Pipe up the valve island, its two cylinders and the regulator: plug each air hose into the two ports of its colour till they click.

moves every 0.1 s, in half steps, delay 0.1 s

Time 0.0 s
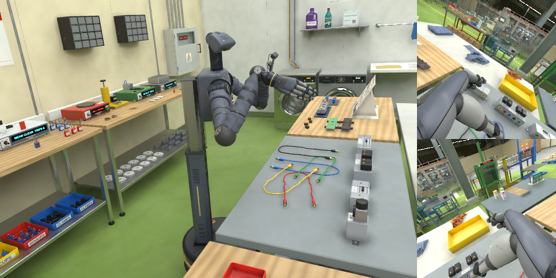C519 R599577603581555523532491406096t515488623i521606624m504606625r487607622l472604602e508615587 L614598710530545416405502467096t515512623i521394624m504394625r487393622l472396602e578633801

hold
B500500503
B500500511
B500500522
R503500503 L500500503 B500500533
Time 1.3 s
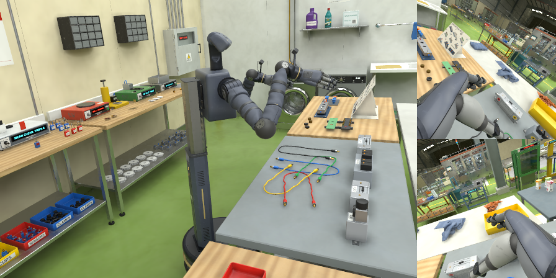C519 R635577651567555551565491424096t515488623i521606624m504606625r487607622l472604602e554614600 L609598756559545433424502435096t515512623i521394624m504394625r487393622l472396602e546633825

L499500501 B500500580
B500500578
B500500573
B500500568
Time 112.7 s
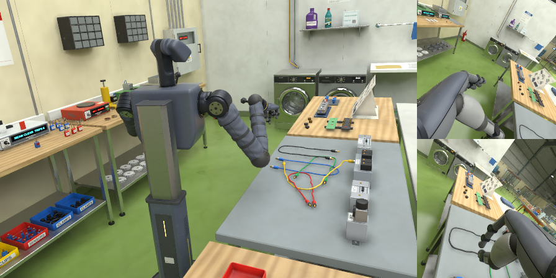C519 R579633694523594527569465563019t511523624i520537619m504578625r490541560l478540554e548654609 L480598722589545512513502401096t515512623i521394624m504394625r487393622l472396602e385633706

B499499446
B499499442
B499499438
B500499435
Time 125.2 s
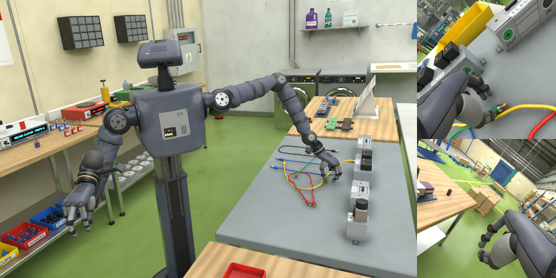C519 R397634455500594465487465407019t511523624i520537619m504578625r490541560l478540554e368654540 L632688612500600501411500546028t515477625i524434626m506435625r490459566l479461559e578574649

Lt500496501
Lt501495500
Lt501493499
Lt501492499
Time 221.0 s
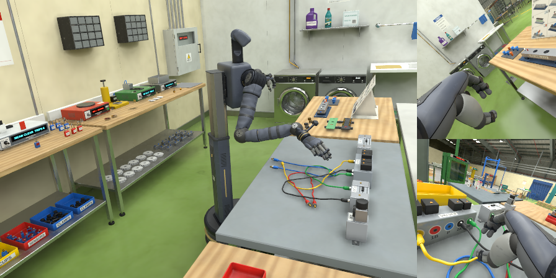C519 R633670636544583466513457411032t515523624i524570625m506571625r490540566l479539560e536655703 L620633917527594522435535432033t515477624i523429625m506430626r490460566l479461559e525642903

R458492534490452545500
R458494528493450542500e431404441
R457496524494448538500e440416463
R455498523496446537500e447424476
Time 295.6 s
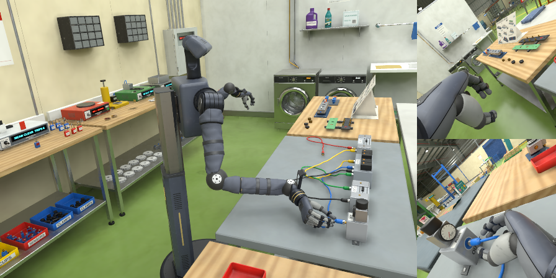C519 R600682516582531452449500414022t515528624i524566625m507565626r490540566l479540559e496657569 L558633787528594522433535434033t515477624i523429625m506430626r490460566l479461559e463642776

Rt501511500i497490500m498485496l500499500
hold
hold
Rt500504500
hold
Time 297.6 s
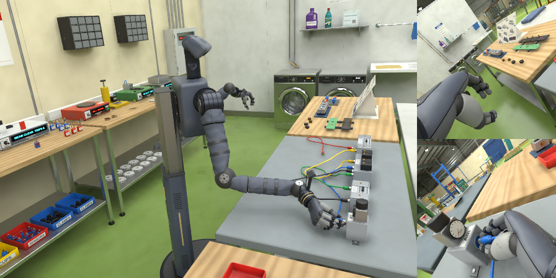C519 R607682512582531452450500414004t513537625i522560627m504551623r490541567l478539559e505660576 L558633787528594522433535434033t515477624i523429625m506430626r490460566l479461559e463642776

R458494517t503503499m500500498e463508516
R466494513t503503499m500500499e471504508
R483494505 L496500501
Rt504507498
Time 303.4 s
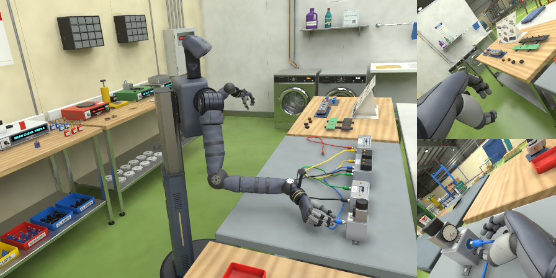C519 R600681516582531452449500414023t515528624i524566625m506566625r490540566l478539559e497662580 L559633787528594522433535434033t515477624i523429625m506430626r490460566l479461559e463642776

hold
hold
R499504501
R499506501
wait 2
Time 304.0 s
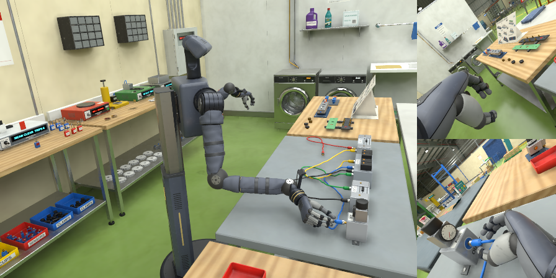C519 R599681516582531452449500414023t515528624i524566625m506566625r490540566l478539559e497662581 L559633787528594522433535434033t515477624i523429625m506430626r490460566l479461559e463642776

hold
Rt501511500i497490500m498484497
hold
hold
Rt500504500
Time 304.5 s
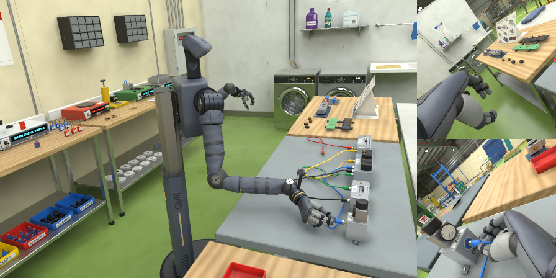C519 R599681516582531452449500414004t516536624i521557626m504553623r490540566l478539559e497662581 L559633787528594522433535434033t515477624i523429625m506430626r490460566l479461559e463642776

R500500500
hold
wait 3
R510500493499502499500
R520500487
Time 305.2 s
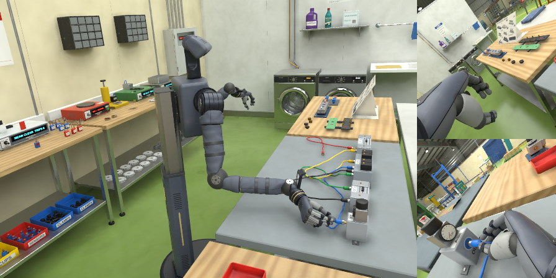C519 R599682516582531452449500414002t515537625i521556625m504553624r490540566l478539559e497662581 L558633787528594522433535434033t515477624i523429625m506430626r490460566l479461559e463642776

R527498485
R535496484t501503500
R532498484t502505499
Rt502509498m501495498
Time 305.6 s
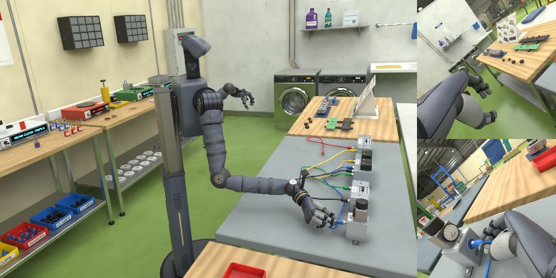C519 R602681514581530451448500414006t515535626i521557626m504554623r490540566l478539559e501662580 L558633787528594521433535434033t515477624i523429625m506430626r490460566l479461559e463642776

Rt502515496i500496499m501491495
Rt502520494i500493498m501489494
Rt504526490i500490497m501485488
Rt505536482i499482492m501480485
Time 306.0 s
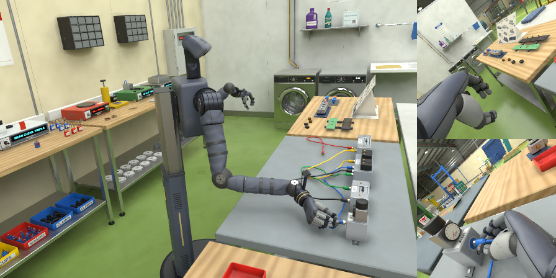C519 R603682514582530451448500414006t516534626i522558626m504553622r490540566l478539559e502662580 L558633787528594521433535434033t515477624i523429625m506430626r490460566l479461559e463642776

Ri498478490m501481486
Rt503532484i496474488m500493495
Rt504529486m500499500
Ri498472487m500502502
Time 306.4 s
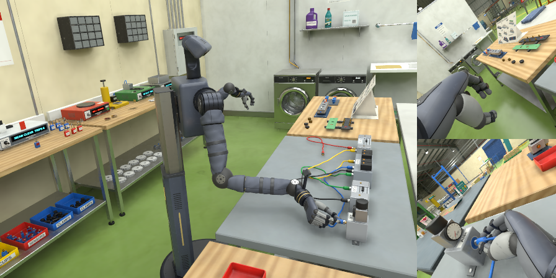C519 R604681514582530451449500414000t517538624i522560627m505540613r490540566l478539559e502662580 L558633787528594521433535434033t515477624i523429625m506430626r490460566l479461559e463642776

Rt503529486m500501501
hold
hold
hold
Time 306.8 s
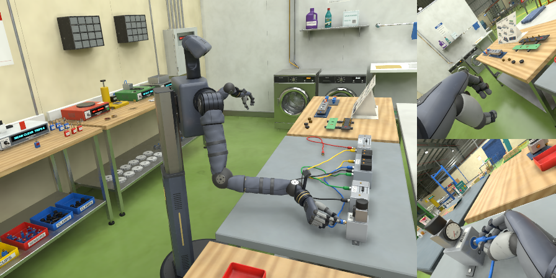C519 R604681514582530451449500414000t517538624i524560627m505542613r490540566l478539559e502662580 L558633787528594521433535434033t515477624i523429625m506430626r490460566l479461559e463642776

R504500496t497490500i499505498m501527513
R503500497t497487500i499507498m501533514
R503500497t496485500i499507498m501537514
R501498499t499492500m501526506
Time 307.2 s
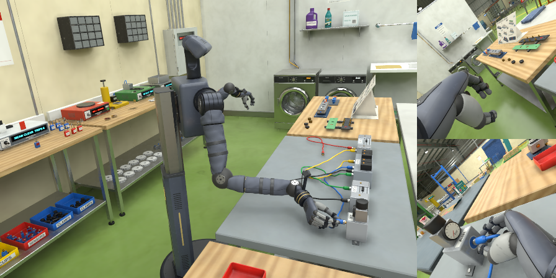C519 R604682514582530451449500414020t515530624i524565625m506566626r490540566l478539559e502662580 L559633787528594522433535434033t515477624i523429625m506430626r490460566l479461559e463642776

Rt500500501i500500501m500499499
R497500503t501503500i500498501m500488497
R493500504m500486497
R488500505
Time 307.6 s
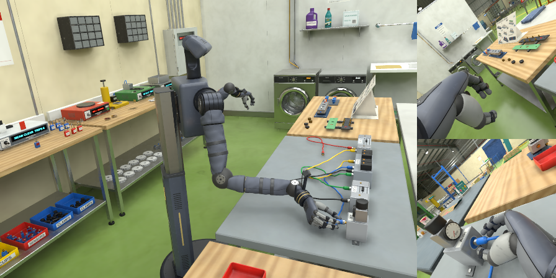C519 R604682514582530451449500414026t515527624i524566625m506570626r490540566l478539559e502662580 L559633787528594522433535434033t515477624i523429625m506430626r490460566l479461559e463642776

R486500505
R484500507
R486500508
R488500505
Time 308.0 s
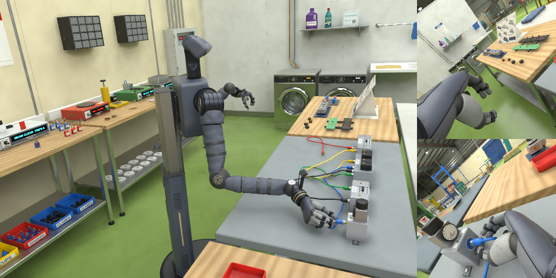C519 R601682515582530451449500414022t515528624i523565625m506566625r490540566l478539559e499662581 L559633787528594522433535434033t515477624i523429625m506430626r490460566l479461559e463642776

hold
R499500501
hold
R500500500
hold
R499496499501498501500
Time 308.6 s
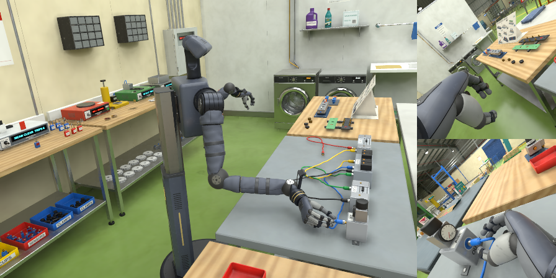C519 R599682516582530451449500414022t515528624i523565625m506566625r490540566l478539559e497662581 L559633787528594522433535434033t515477624i523429625m506430626r490460566l479461559e463642776

R499494499
R499494499
hold
hold
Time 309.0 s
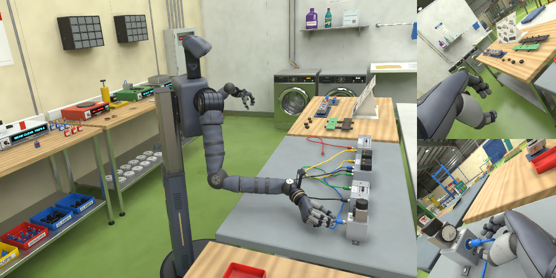C519 R599681516582531452449500414022t515528624i523565625m506566625r490540566l478539559e497662581 L559633787528594522433535434033t515477624i523429625m506430626r490460566l479461559e463642776

hold
Rt501513500i497488500m498484497
hold
Ri498491500m499488497
hold
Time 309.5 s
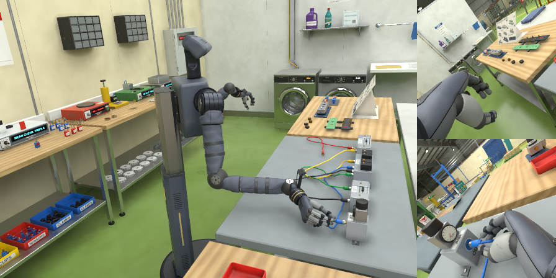C519 R599681516582531452449500414004t516537624i521557626m504554624r490540566l478539559e497662581 L559633787528594522433535434033t515477624i523429625m506430626r490460566l479461559e463642776

hold
hold
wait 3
R509502495e509496492
R519504491e519496488
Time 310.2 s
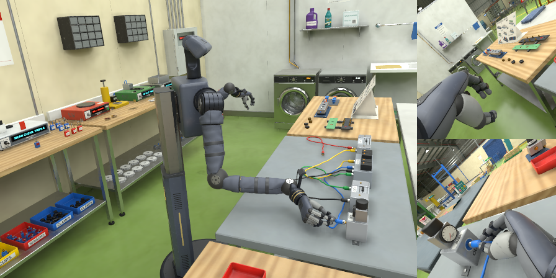C519 R599681516582531452449500414001t515538625i521554626m504554624r490540566l478539559e497662581 L559633787528594522433535434033t515477624i523429625m506430626r490460566l479461559e463642776

R530502485
R542500483t501504499
R552496479t502505498i500500499
R553496478t502508498i500499499m500493498
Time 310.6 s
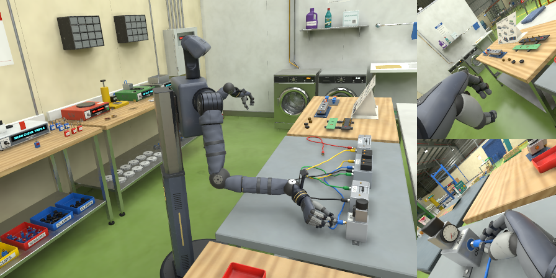C519 R602681514582531451449500414001t515539624i521555626m504554623r490540566l478539559e500662579 L558633787528593521433535434033t515477624i523429625m506430626r490460566l479461559e463642776

R553498478t504510498i500496498m501487495
R545502480t506513497i500493497m502480491 L512500492
R511504498t503520494i500492497
R486498508t500526491i499490497m502484491
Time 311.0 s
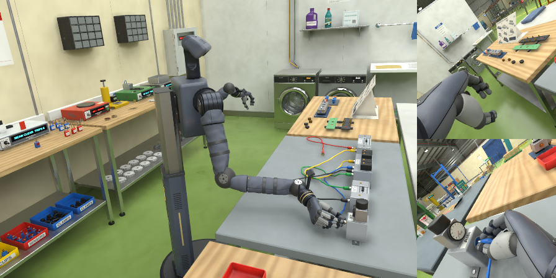C519 R607681512582531451449500414006t520534626i522557626m503554624r490541566l478539559e505661578 L558633787528594522433535434033t515477624i523429625m506430626r490460566l479461559e463642776

R471498513
R464500517
R470500512 L499500501
R487498501t488502498m501492495
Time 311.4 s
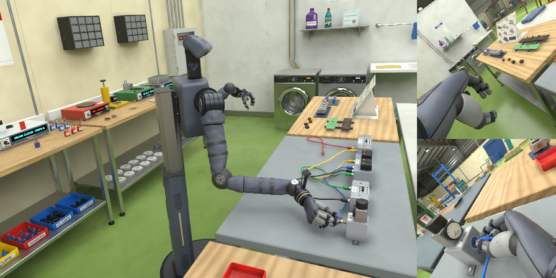C519 R603681515582531452450500414000t525540625i522561627m504546621r490540565l478539559e500662580 L559633787528594522433535434033t515477624i523429625m506430626r490460566l479461559e463642776

R499502499t484501496m501493495 L503500497
Rt482503494
Rt484511492i499491497m500499499
R500498503t492520491m499504503 L497500503
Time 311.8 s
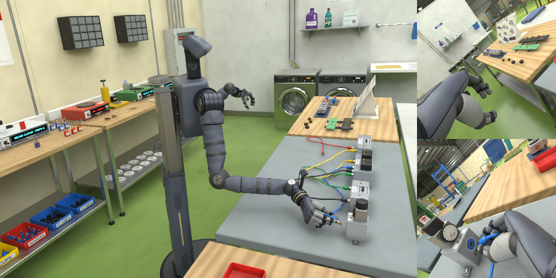C519 R601681515582531452449500414001t514532624i522557626m505540617r490540566l478539559e498662580 L559633787528594522433535434033t515477624i523429625m506430626r490460566l479461559e463642776

R500498503t493522492m500498499
R501498504
Ri498492498
hold
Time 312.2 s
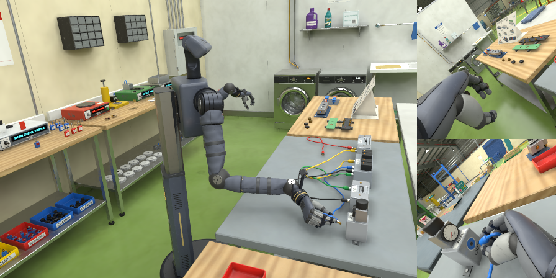C519 R601681515582531452449500414001t510535623i522558627m505544619r490540566l478539559e499662581 L558633787528594522433535434033t515477624i523429625m506430626r490460566l479461559e463642776

Ri499492497
Ri499492497
hold
Ri499493498
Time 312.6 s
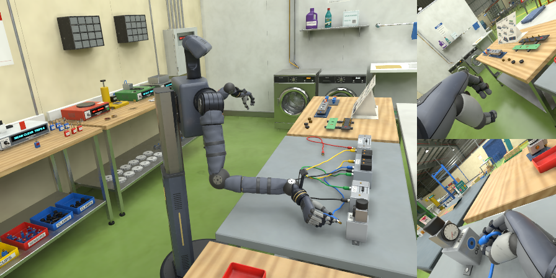C519 R601681515582531452449500414001t510536623i522559627m505544619r490540566l478539559e499662581 L559633787528594522433535434033t515477624i523429625m506430626r490460566l479461559e463642776

hold
Ri499493498
hold
R493498504
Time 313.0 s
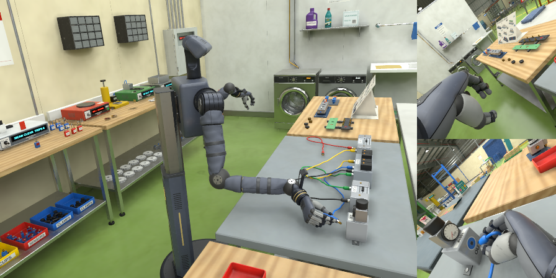C519 R601681515582531452449500414001t510536623i521560627m505544619r490540566l478539559e499662581 L559633787528594522433535434033t515477624i523429625m506430626r490460566l479461559e463642776

R483498511i499493498
R471500516505500506500e470500500
R464500517508500512500
R464500517511500520500
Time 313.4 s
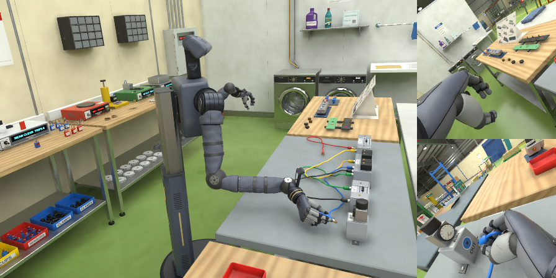C519 R597681518581534453449501414001t510536623i521560627m505544619r490540566l478539559e495662581 L559633787528594522433535434033t515477624i523429625m506430626r490460566l479461559e463642776

R465504516515500527500i499493498
R471504513517500530500
R477506511519500532500
R481508509519500532500
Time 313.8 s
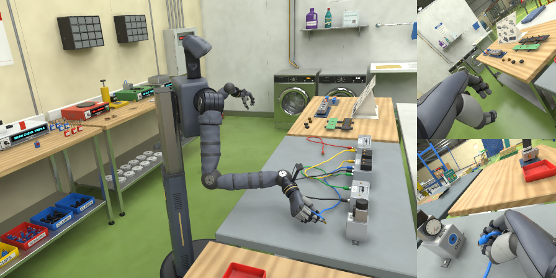C519 R589683521572555458449500414001t510536623i521560627m505544619r490540566l478539559e490662581 L559633787528594522433535434033t515477624i523429625m506430626r490460566l479461559e463642776

R486512508517500530500e513496485
R490516507512500522500e510496488
R493518504507500510500
R496514501
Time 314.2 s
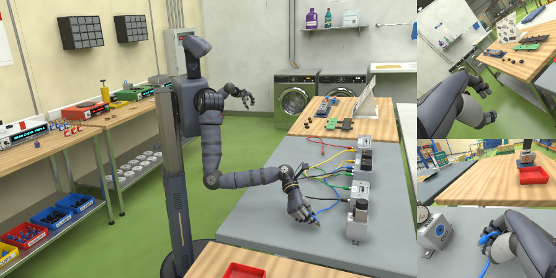C519 R586686523560571465449500414001t510536623i521560627m505544619r490540566l478539559e492661579 L559633787528594522433535434033t515477624i523429625m506430626r490460566l479461559e463642776

hold
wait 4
R500500497
hold
hold
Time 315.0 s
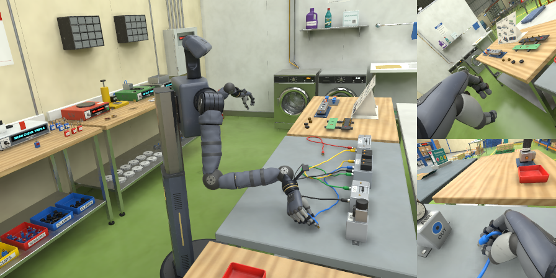C519 R586687523560572465449501414001t510536623i521560627m505544619r490540566l478539559e491661579 L559633787528594522433535434033t515477624i523429625m506430626r490460566l479461559e463642776

hold
Rt503498501i502505498m501520506
R500500500t505488501i503512497m500526506
Rt505488502i504511497m501523506
Rt503490501i502507499
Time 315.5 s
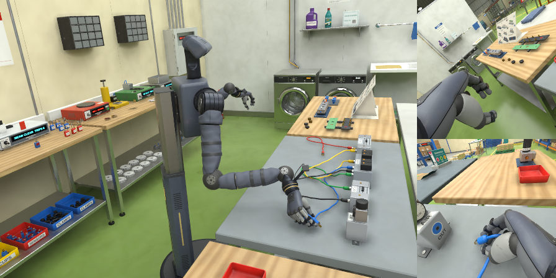C519 R586687523560572465449501414012t512534623i522564625m505559624r490540566l478539559e492661579 L559633787528594522433535434033t515477624i523429625m506430626r490460566l479461559e463642776

Ri500500501
hold
hold
hold
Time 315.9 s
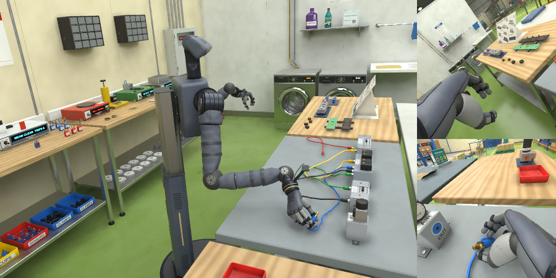C519 R586688523560572465449501414030t515524624i524570625m506569626r490540566l478539559e492661579 L559633787528594522433535434033t515477624i523429625m506430626r490460566l479461559e463642776

hold
R500502500
hold
R500502500
hold
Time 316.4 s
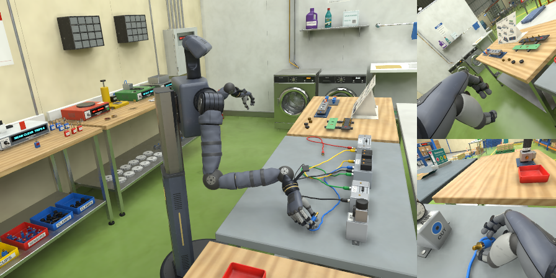C519 R586688523560572465449501414030t515524624i524569625m506569626r490540566l478539559e492661579 L559633787528594522433535434033t515477624i523429625m506430626r490460566l479461559e463642776

hold
R500500500496496504500
R499498501491490505500
R497496500486482508500
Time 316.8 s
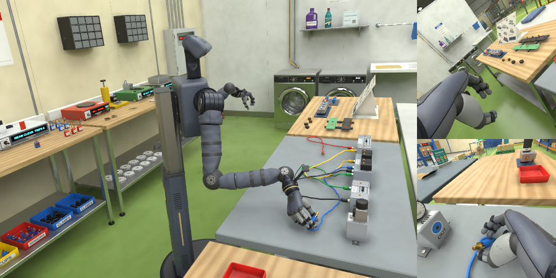C519 R586688523560572465450499413030t515524624i524569625m506569626r490540566l478539559e491661579 L559633787528594522433535434033t515477624i523429625m506430626r490460566l479461559e463642776

R497494500481476509500
R497494500480476511500
R499496501478476512500
R499496501478476512500e471480469
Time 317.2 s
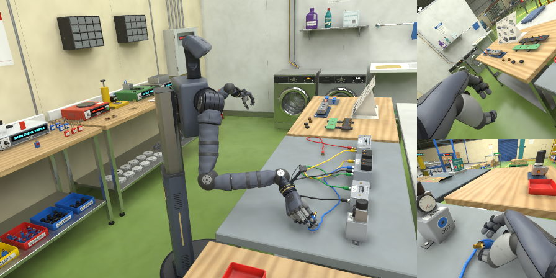C519 R585687523560572465465485408030t515524624i524569625m506569626r490540566l478539559e486659575 L558633787528594522433535434033t515477624i523429625m506430626r490460566l479461559e463642776

R499496501481476512500
R497494500484480509500
R497496500488486505500
R499498501494492503500
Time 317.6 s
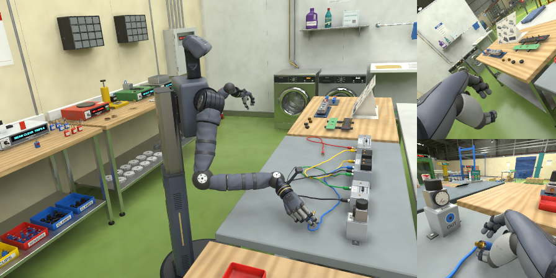C519 R585686523560572465483469407030t515524624i524569625m506569626r490540566l478539559e480655569 L559633787528594522433535434033t515477624i523429625m506430626r490460566l479461559e463642776

hold
hold
hold
R500502503t500496500i500504500m500504500
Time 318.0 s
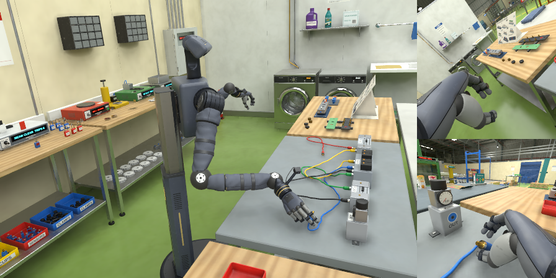C519 R585686524560572465486466407030t515524624i524569625m506569626r490540566l478539559e479654568 L559633787528594522433535434033t515477624i523429625m506430626r490460566l479461559e463642776

R500504506t500493500i500507500m500508500
R495504510
R490502512i500504500
R482500516
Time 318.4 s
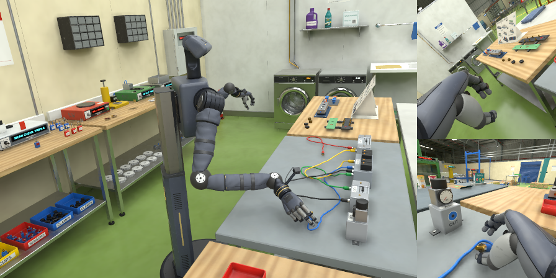C519 R584686525560572465486466407043t515518624i524576625m506576626r490540566l478539559e479655569 L559633787528594522433535434033t515477624i523429625m506430626r490460566l479461559e463642776

R477496519
R470494520e472494505
R467490517501500501500
R474480513512498508500
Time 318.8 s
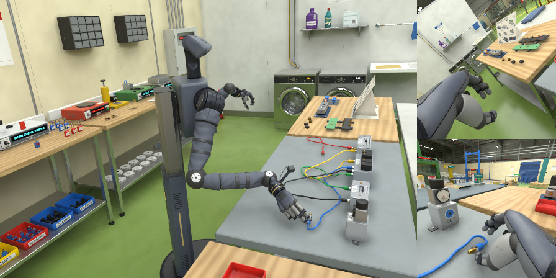C519 R579685529560572465486466407045t515517624i524577625m506577626r490540566l478539559e474655571 L559633787528594522433535434033t515477624i523429625m506430626r490460566l479461559e463642776

R483470508522496515500
R490466504528494518500
R496468501529492519500e507474455
R500466497529492519500e517472448
